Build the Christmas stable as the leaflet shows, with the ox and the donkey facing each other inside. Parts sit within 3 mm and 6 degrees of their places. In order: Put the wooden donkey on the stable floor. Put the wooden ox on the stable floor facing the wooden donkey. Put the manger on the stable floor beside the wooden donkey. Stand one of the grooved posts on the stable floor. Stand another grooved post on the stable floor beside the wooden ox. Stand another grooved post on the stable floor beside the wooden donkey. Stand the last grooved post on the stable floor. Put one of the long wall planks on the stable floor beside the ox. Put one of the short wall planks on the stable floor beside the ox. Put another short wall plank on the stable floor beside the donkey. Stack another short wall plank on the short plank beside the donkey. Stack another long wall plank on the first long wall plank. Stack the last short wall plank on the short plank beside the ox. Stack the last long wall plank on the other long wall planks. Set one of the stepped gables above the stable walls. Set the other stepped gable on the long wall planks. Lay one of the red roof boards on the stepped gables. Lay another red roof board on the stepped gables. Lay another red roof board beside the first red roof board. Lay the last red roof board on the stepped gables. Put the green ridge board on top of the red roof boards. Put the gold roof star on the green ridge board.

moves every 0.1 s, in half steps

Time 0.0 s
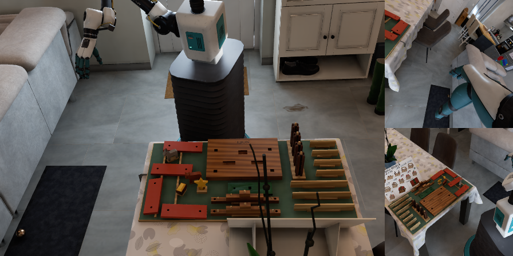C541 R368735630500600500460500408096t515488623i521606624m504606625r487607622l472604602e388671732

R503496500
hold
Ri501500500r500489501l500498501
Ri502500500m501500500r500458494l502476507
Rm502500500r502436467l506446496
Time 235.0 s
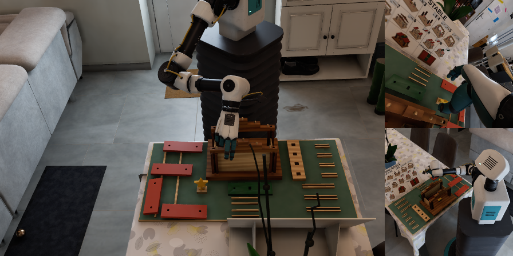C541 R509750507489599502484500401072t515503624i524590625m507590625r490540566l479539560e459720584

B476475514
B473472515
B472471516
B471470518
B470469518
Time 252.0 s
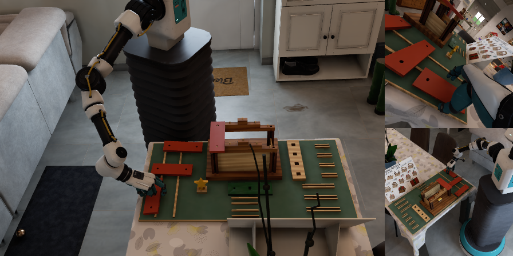C541 R433800502516599499599484494072t515504624i524590625m507591625r490540566l479539560e387705560

hold
hold
Rt500506500i500495500m500495500
hold
Rt500506500i500495500m500495500
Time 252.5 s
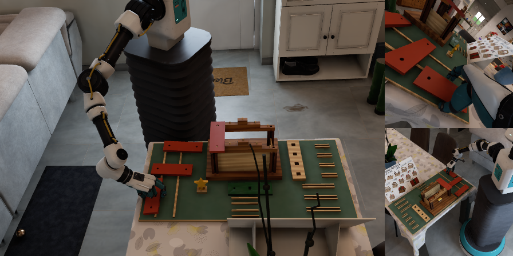C541 R433801501515599498599485494064t515508624i524587625m507587625r490540566l479539560e388706560

Rt500505500i500495500m500495500
Rt500505500i500495500m500495500
Ri500495500m500495500
Rt500499500i500499500m500499500
Rt501506500i500498500m500498500r500500499l500500499
Rt501514499i499495499m500495499r500500497l500500497
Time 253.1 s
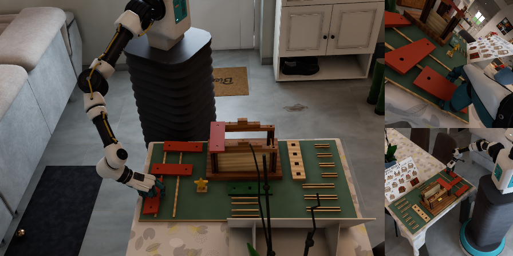C541 R433801501515599498599485494056t515511624i524582626m507582625r490540566l479539560e388706561

Rt501519498i499492499m500493499l501500497
Rm500492498r500500497
R503494503t501518497i499490499m499490498r500500497l501501497
R503490503
R503478503r500500497
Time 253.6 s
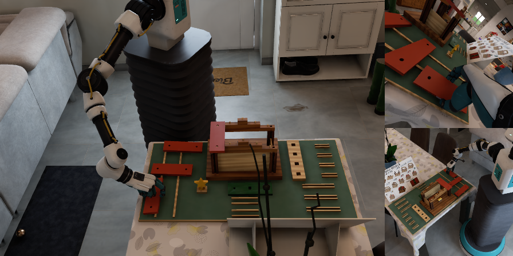C541 R433801502515599498599485494053t515514624i523581625m506581625r490540561l479540555e388706560

R500466503r500500497l500500498
R501458501
R501464501r500501497l500500498
R503476503
hold
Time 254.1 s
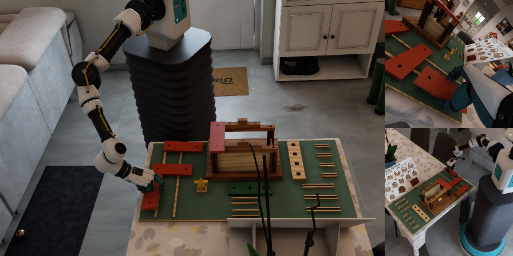C541 R433794502515599498599485494053t515513624i523581625m506581625r491541557l479540552e385696557

Rt500518498r499501499l500501499
hold
hold
R508472497m500491499r500501499l500501499
R522448490
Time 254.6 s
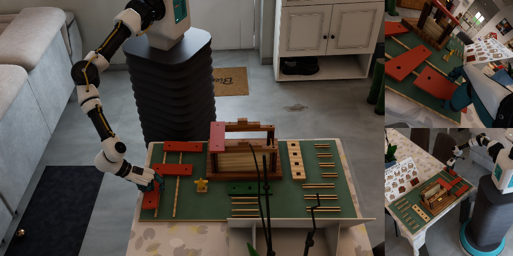C541 R434791501515599498599485494053t514513624i523581625m506581625r490542556l478541551e385695557

R548428476499500501500
R572426468
R587430463500500503500
R590442463500500503500
R590450466500500503500
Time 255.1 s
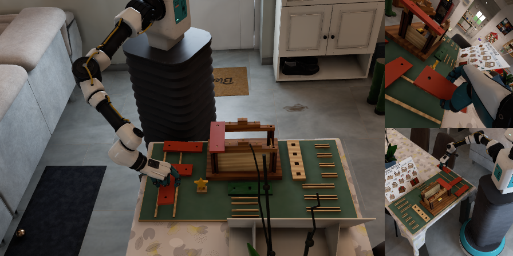C541 R453776492513599499599487494053t514513624i523581625m506581625r490542556l478542551e388689552

R592454470
R599456474499500504500
R609454478
R620452484499502504500
R621450491499502504500
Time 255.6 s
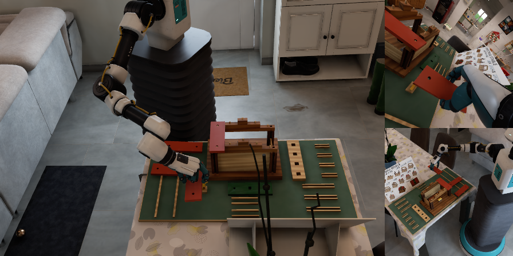C541 R479765486510599499599490494053t514513624i523581625m506581625r490542556l478542551e404709553

R622448503499500504500
R618446513499500504500
R616446527499500504500
R614446538497500506500
R609448550
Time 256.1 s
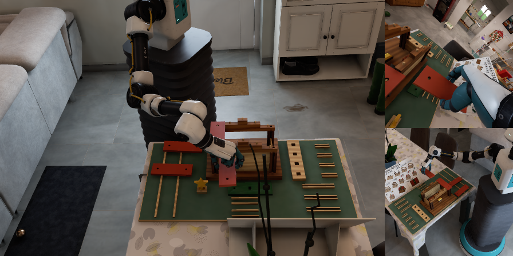C541 R506754490507600499600493494053t514513624i523581625m506581625r490542556l478542551e433720554

R605446560499500504500
R595448570499500504500
R593450579499500504500
R589456589499500504500
R585462596502500504500
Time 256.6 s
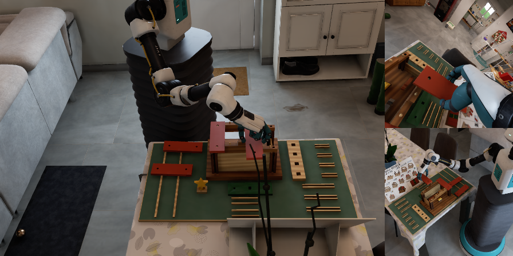C541 R533741510502600498600497494053t514513624i523581625m506581625r490542556l478542551e457725563

R576480601502500504500
R570496604500500503500
R557522595499498504500
R545542581
R531564561
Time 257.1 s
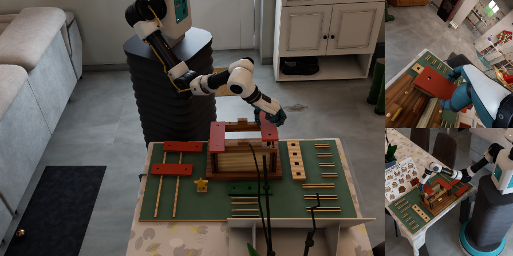C541 R548746533500600498600500494053t514513624i523581625m506581625r490542556l478542551e473731581

R519572542
R510564522
R505548513500500500500
R502526504
R500508503
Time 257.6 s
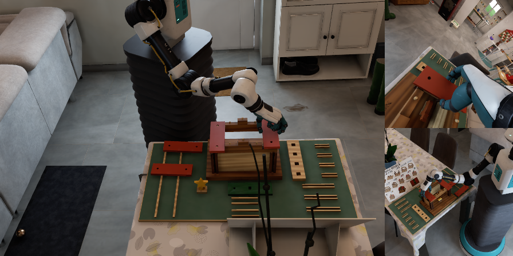C541 R550759537499600499600501494053t514513624i523581625m506581625r490542556l478542551e473735589

hold
hold
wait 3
R497498503
hold
hold
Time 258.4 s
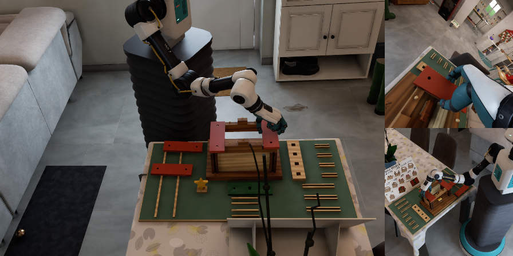C541 R550759537499600499600501494053t514513624i523581625m506581625r490542556l478542551e472735589

hold
R499494504499502501500
R497494503499504501500
R499496504
R499504504
R499510504
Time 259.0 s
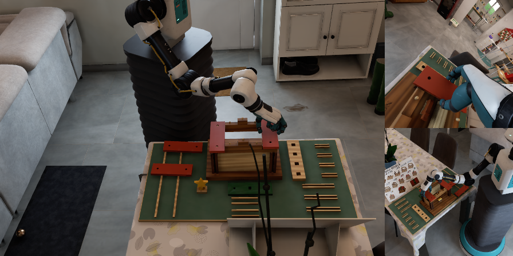C541 R550759537499600498600501493053t514513624i523581625m506581625r490542556l478542551e472735589

R497514503
R500514503
R500512503
R500504503
hold
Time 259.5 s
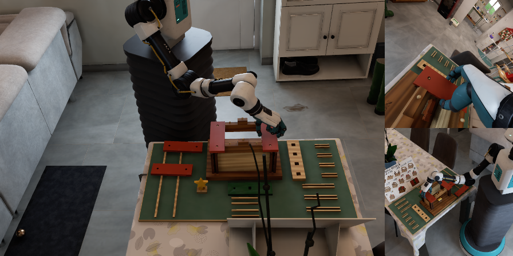C541 R549763537498600498600501493053t514513624i523581625m506581625r490542556l478542551e472736590

hold
Rt500509499i500496500m500495499
Rt500499500i500499500m500499500
Rt500498500i500502500m500502500
Rt500496500i500504500m500504500
Rt500494500i500507500m500507500r500499502l500499501
Ri500505500m500505500r500497503l501497503
Rt501497500i500502500m500502500r500498506l501498505
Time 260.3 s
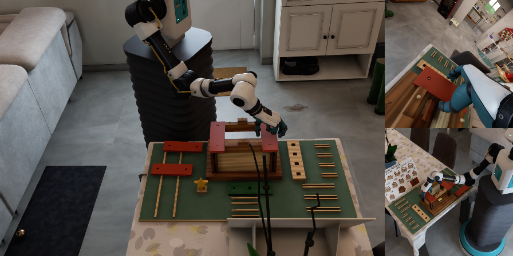C541 R549763537499600498600501493067t514506624i523588625m506588625r490540558l478539553e472736590

Rt501500500
R500496503r500500503
Rr500500502l500501503
R500480503r500500502l500500504
R499456504r500500502l500500503
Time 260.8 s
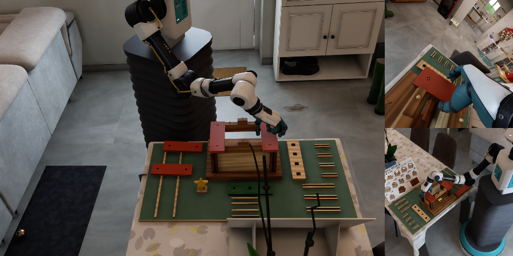C541 R549761537499600498600501493066t515506624i523587625m506587625r490540563l479539559e472736590

R492432503499496499500r500500502
R479422502500490500500r500500502
R456426501500482500500
R431442499500470500500
R404464499501458501500
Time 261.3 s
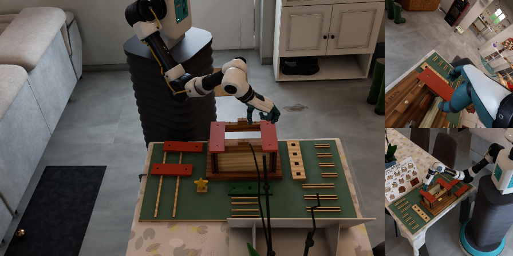C541 R539745536500600497600501508066t515506624i523587625m506587625r490540566l479539559e468735583

R384486497501450501500
R375506498501446501500
R371520499503442500500
R370526501504442501500
R370530501504442501500
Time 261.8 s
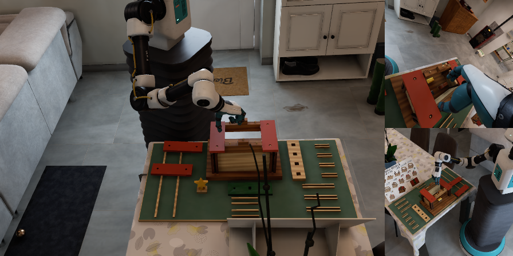C541 R508749535500600498584501553066t515506624i523587625m506587625r490540566l479539559e433731564

R368532499503442503500
R370532498503442500500
R370534498503442500500
R372538498503444500500
R378548497501446501500t500497500i500503500m500503500
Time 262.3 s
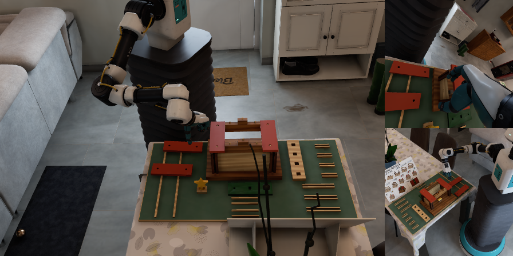C541 R476758535501600499549501587066t515506624i523587625m506587625r490540566l479539559e402711555

R385560498501448501500
R394576498501452501500
R408592497501460501500
R431600499500470503500
R455600502500480503500
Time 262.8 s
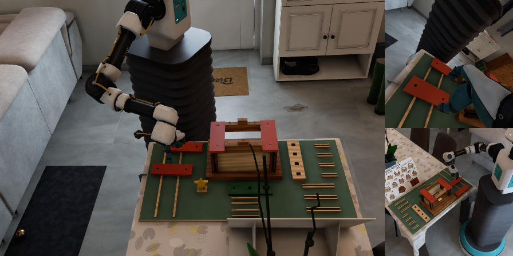C541 R453780534501600500516500599072t515504624i523590625m506590625r490540566l479539559e395710559

R476586503500488503500
R490566502499494501500
R499540501
R500518500
hold
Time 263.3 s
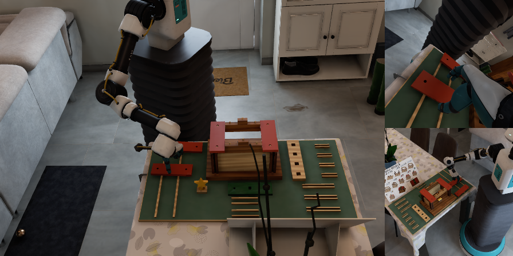C541 R451793534500600500512500599072t515504624i523590625m506590625r490540566l479539559e401723565

hold
R500498503
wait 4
R503498500
hold
R504498501
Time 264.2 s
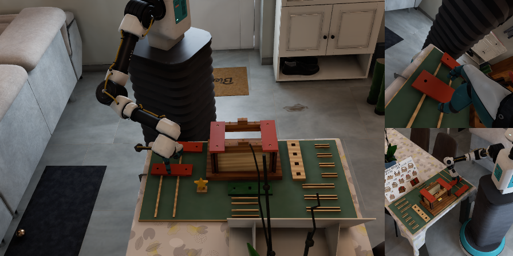C541 R451793534500600500512500599072t515504624i523590625m506590625r490540566l479539559e401723566

hold
hold
hold
R499506504
R499518504
R499528504
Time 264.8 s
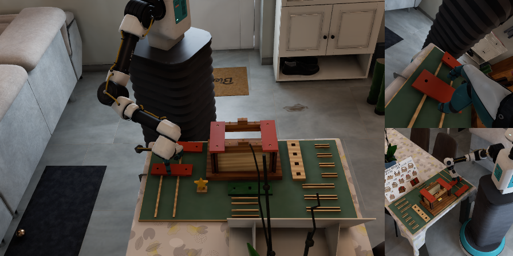C541 R451795534500600500512500599072t515504624i523590625m506590625r490540566l479539559e402725567

R501530501
R501530501
R501524501
R500514503
hold
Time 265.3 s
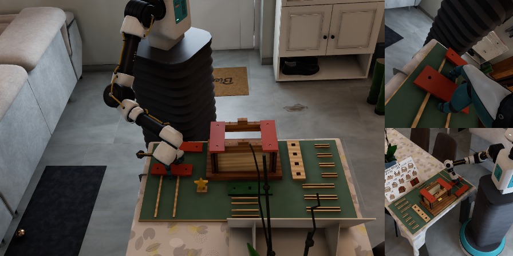C541 R451802534500600500512500599072t515504624i523590625m506590625r490540566l479539559e406729569

hold
Rt500505500i500495500m500495500
hold
R501496501t500505500i500495500m500495500
Rt500504500i500495500m500495500
Rt500504500i500495500m500495500
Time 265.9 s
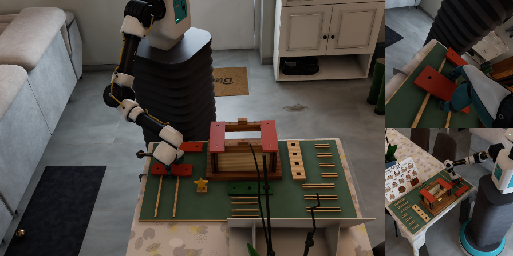C541 R451802534500600500512500599061t515509624i523584625m506584626r490540566l479539559e406729569

Rt500504500i500495500m500495500
Rt500504500i500495500m500495500
Rt500502500i500499500m500499500
Rt500509500i500497500m500496499r500501499l500500499
Rt501516498i500494499m500494498r500500497l501500497
Rt501519498i500492499m500492498
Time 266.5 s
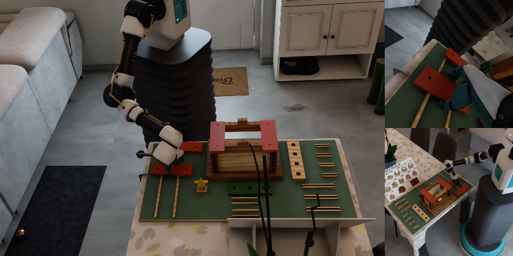C541 R451802534500600500512500599054t515512624i524580625m506581625r490540564l479539558e406729569

Rt501519497i499491499m500490498r500500497
R501492501i499490499r500500497l501500498
R501478501l500500498
R501464501t501518498r500500497l500500498
R500462503r500500497l500500498
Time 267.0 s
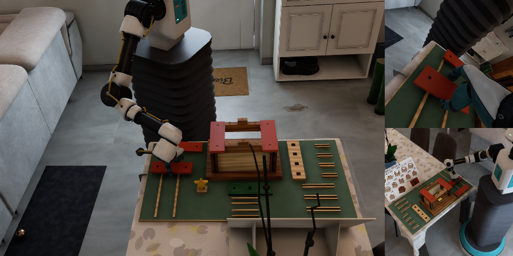C541 R451799534500600500512500599053t515512624i523580625m506580625r490540560l479539555e404727568

R500466503
R500478503r500501498l500501498
R501488501
R501496501501500501500
Rr499501499l500501499
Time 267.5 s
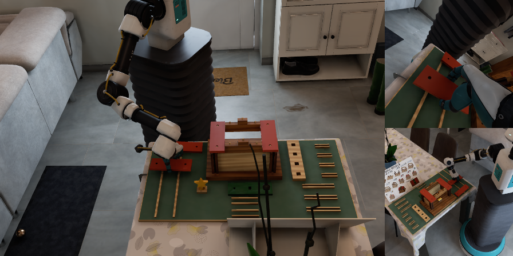C541 R451795534500600500512500599053t515512624i523580625m506580625r491541557l479540552e402724566

hold
hold
R501470501r500501499l500501499
R504440501500502500500
R513408501499510499500
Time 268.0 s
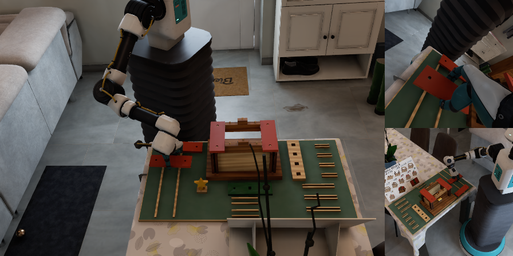C541 R451787534500600500513500599053t515512624i523580625m506580625r490542556l478542551e399721564

R524394503500518500500
R541386505500528500500
R558392507501540499500
R573410509501548499500
R580428507501554499500
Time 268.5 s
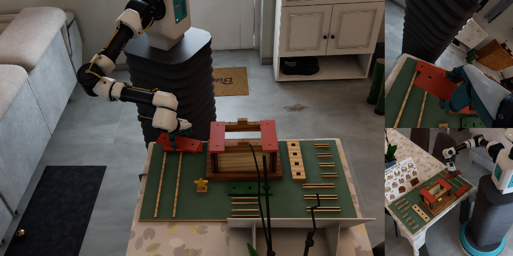C541 R464763536499600500542501591053t515512624i523580625m506580625r490542556l478542551e392696553

R582446507501556499500
R582458507501558499500
R582466507501556499500
R581470506499556499500
R582470507499556499500
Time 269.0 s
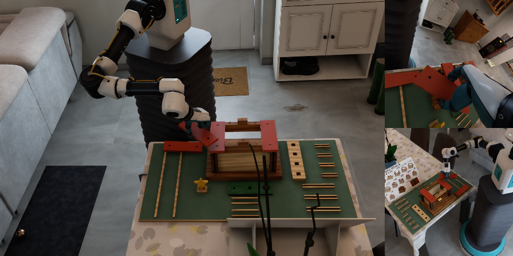C541 R483754537499600500580501561053t515512624i523580625m506580625r490542556l478542551e394698552

R582470507499556499500
R584472509500556497500
R581476509499556499500
R580482507499554499500
R578490506500552500500
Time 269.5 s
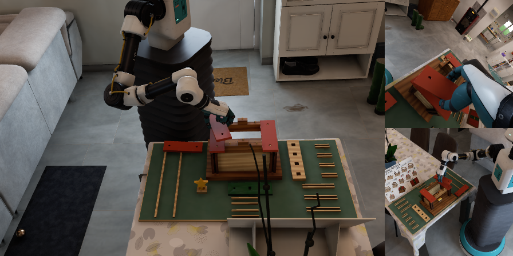C541 R503748538500600500599500517053t515512624i523580625m506580625r490542556l478542551e409724562

R565506505500544500500
R553522507499536501500
R531532507499524501500
R514534505499512501500
R504524501
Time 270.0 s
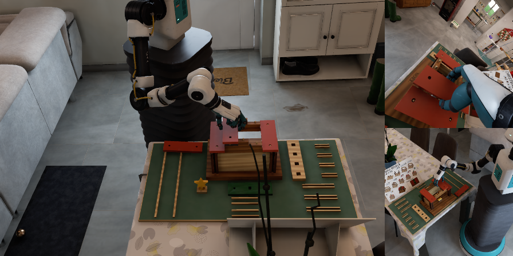C541 R513755539500600501600500494053t515512624i523580625m506580625r490542556l478542551e429740578

R501510501
hold
hold
R500502503
R499504501499502501500
R497508500
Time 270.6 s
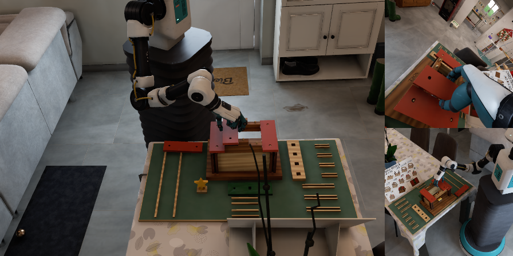C541 R513755539500600500600500493053t515512624i523580625m506580625r490542556l478542551e429741579

R499512501
R499516501
R499520501
R501514501t501513498i500490499m500492499r500501500
R500512503t500510498i500490499m500493499
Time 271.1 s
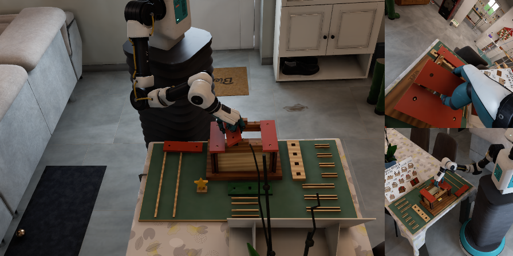C541 R512759539500600500600500493032t516525623i523573624m506570623r490542556l478542551e429742581

Rt500510498i500490499
R500504503t501512497i499490499m500496500
Rt502513497i499492499
hold
hold
R503498503500502506500
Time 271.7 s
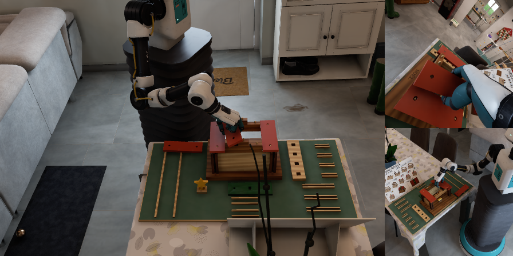C541 R512760539500600499600500493028t514524624i524570625m506564623r490542555l478542551e429742581

R501494501498504511500
R501492501498506514500
R500492503497506519500
R499494501497508524500
R499492501497508527500
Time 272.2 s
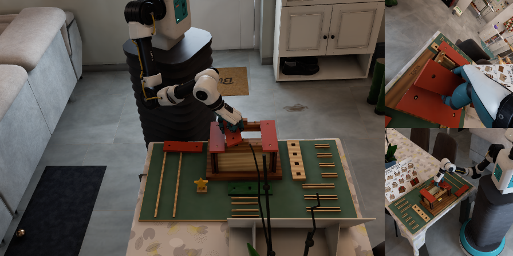C541 R512759539488599497599512488025t515526623i524568624m506564623r490543556l478542551e440744586

R499492501497510527500t503511497m500498499
R497494503496510529500
R497496503496508526500
R497498503495506523500
R499498501495506520500
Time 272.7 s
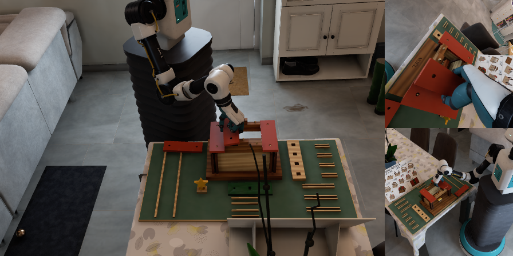C541 R510759539464593496592535479024t516526623i524568624m506562622r490543556l478542551e456743591

R499498501497506516500
R499498501496504513500
R499498504499502510500
hold
hold
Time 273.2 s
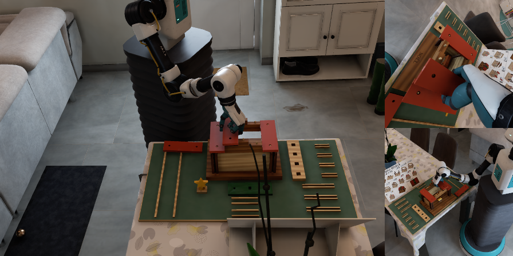C541 R509759539454589496587543476024t516526623i524568624m506562622r490543556l478542551e462742593

hold
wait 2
R497498503
hold
Rt500511498
hold
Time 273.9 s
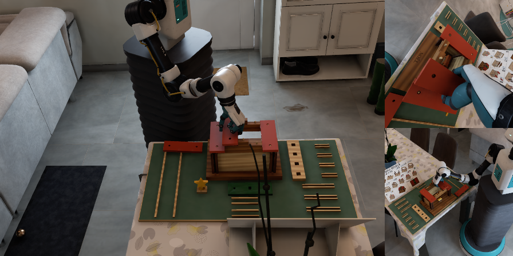C541 R509759539454589496587543476024t515526623i524568624m506562622r490543556l478542551e462742593

hold
R500498503497500503500
R500498503493498505500
R500498503490498508500
R500496503489498509500
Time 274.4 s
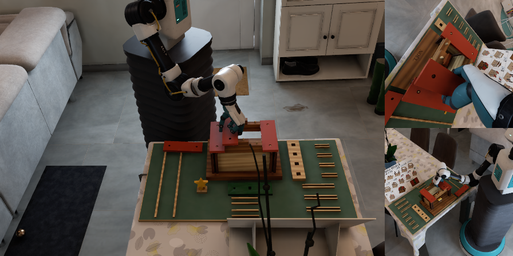C541 R509759538451587492585546475024t515526623i524568624m506562622r490543556l478542551e463742595

R499496501490498508500
R499498501492498506500
R497500500493498505500
R499502501494498503500
R500504503
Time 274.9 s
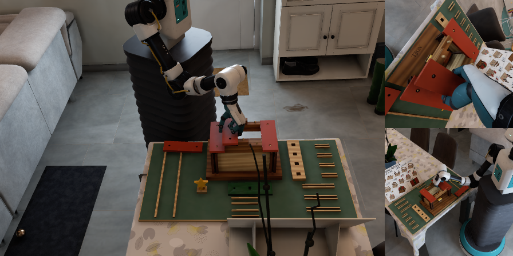C541 R508760538448584486584548473024t515526623i524568624m506562622r490543556l478542551e465742598

R499508504
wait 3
Rt502511497m500499499
hold
hold
R501494501
hold
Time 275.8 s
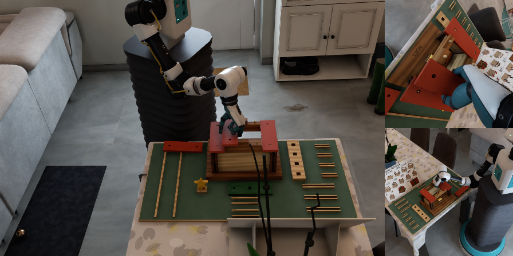C541 R508761538448584486584548473024t515526623i524568624m506562622r490543556l478542551e465743599

hold
hold
R499498504499500501500
R499498504497500503500
R499500504
R500502503
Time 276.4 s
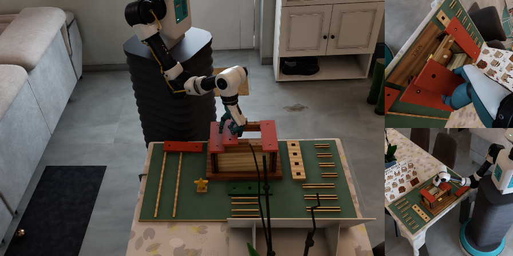C541 R508761538446583485583549473024t515526623i524568624m506562622r490543556l478542551e465743600

R499506501
R499506501
R500506503
R500506503
hold
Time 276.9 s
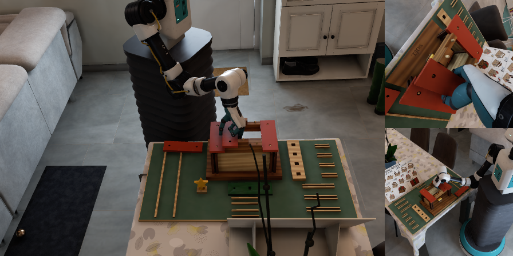C541 R508764538446583485583549473024t515526623i524568624m506562622r490543556l478542551e464743600

hold
hold
R500498503t501505499i499497500
Rt500501500i500499500
Rt500498500i500502500m500502500
Rt500496500i500504500m500505500
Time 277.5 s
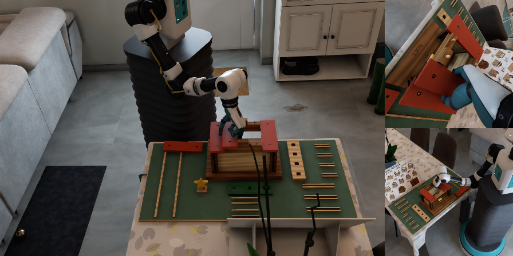C541 R508764538446583485583549473028t515524623i524570624m506563622r490543556l478542551e464743600

Rt500490501i500512501m500515502r500499502l500499501
Rt500475500i500524500m500524503r500497504l501497503
Rt500480501i500523500m500523503r500498506l500499504
Ri500512500m500516501r500499504l501498504
Rt500497500i500501500r500500502l501499506
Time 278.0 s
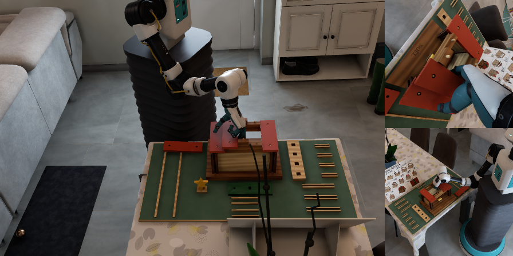C541 R508764538446583485583549473076t515501625i524594625m506590625r490540561l478540555e464743600

Rm500503500r500500502l501499504
R506492503r500500503
R517482505r500500504l500500501
R527472506l500500501
R534462507
